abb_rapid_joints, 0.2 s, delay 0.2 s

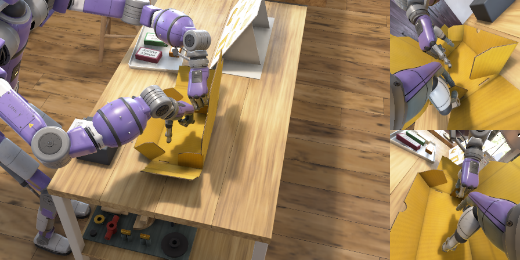R joints 94 28 -63 83 75 -64 -22, 589 -28 56, 5 -2 -100, 40 92 0, 62, tips 15 -6 124, 15 98 126, 6 44 74, -10 40 66. L joints 94 33 -62 72 89 -63 -62, 624 104 35, 23 2 -97, -9 100 0, 0, tips 17 -37 106, 20 -50 107, 7 -46 60, -10 -43 56. Torso joints 370. Base. Camera 863 -976 1088, -16 67 -72, 97 24 1
T_ROB_R: MoveAbsJ [93.7,28.1,-62.7,83.3,74.6,-64.0,-21.8], vmax, fine, tool0;
T_ROB_R: g_MoveTo 62.2;
T_ROB_R: Set_thumb [14.7,-6.3,124.1];
T_ROB_R: Set_index [14.7,98.4,126.0];
T_ROB_R: Set_middle [6.3,43.5,73.9];
T_ROB_R: Set_ring [-10.0,40.4,65.8];
T_ROB_L: MoveAbsJ [93.9,32.5,-62.1,71.7,89.0,-63.2,-61.8], vmax, fine, tool0;
T_ROB_L: g_MoveTo 0.0;
T_ROB_L: Set_thumb [17.0,-36.5,105.8];
T_ROB_L: Set_index [19.5,-50.4,107.5];
T_ROB_L: Set_middle [6.9,-45.9,59.9];
T_ROB_L: Set_ring [-10.3,-42.8,56.0];
Set_torso [370.2];
Set_base [0.0,0.0,0.0];

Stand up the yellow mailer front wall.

T_ROB_R: MoveAbsJ [94.7,31.9,-60.4,87.9,77.7,-66.3,-23.9], vmax, fine, tool0;
T_ROB_R: g_MoveTo 47.9;
T_ROB_R: Set_thumb [14.7,5.6,120.7];
T_ROB_R: Set_index [14.7,90.8,125.1];
T_ROB_R: Set_middle [6.3,43.5,74.1];
T_ROB_R: Set_ring [-10.0,40.4,66.5];
T_ROB_L: MoveAbsJ [93.4,31.6,-62.2,69.3,89.7,-63.4,-63.3], vmax, fine, tool0;
T_ROB_L: Set_thumb [19.8,-55.8,93.8];
T_ROB_L: Set_index [23.1,-33.7,93.5];
T_ROB_L: Set_middle [6.6,-45.2,62.3];
T_ROB_L: Set_ring [-10.2,-42.9,56.0];
Set_base [0.1,0.1,0.0];
